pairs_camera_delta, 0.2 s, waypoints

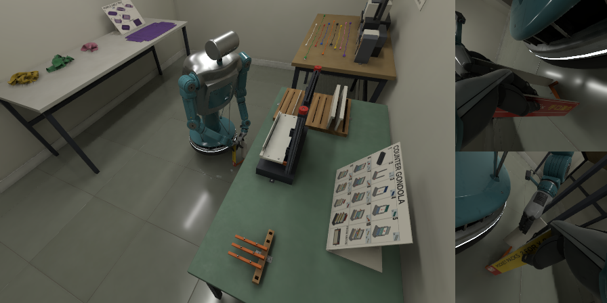R 62 -15 1842, 9 69 72, 77 -51 38, 0, tips 15 37 124, 24 52 125, 7 52 125. L 139 -49 1948, 29 81 50, 71 -53 45, 0, tips 15 -38 125, 24 -52 125, 7 -54 125. Base. Camera 1600, -5 -67 -74

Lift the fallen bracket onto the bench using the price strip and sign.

R: position x=-1 y=-9 z=-9 rotation rx=+0.4 ry=+0.3 rz=-0.3 thumb thumb_x=+2 thumb_y=+18 thumb_z=-7 index index_x=-1 index_y=-6 index_z=-3 middle middle_x=-1 middle_y=-7 middle_z=-4 | L: position x=-1 y=-8 z=-9 rotation rx=-0.3 ry=+0.1 rz=+0.1 thumb thumb_x=+3 thumb_y=-20 thumb_z=-8 index index_x=-3 index_y=+9 index_z=-4 middle middle_x=-1 middle_y=+7 middle_z=-3 | base forward=+0 left=+0 turn_left=+0.0
